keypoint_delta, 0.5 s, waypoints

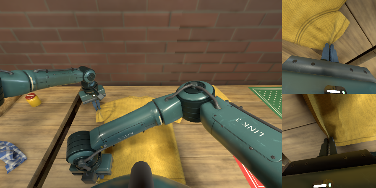R -145 507 142, -1 100 0, 100 1 0, 5. L -232 506 455, 1 100 0, -85 0 -53, 4. Base. Head 0 42. Camera 1342, 0 67 74, 100 0 0

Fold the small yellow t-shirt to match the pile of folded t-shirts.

R515484501476497499485502499 L526451499478497507473501498 B500500500 E500501
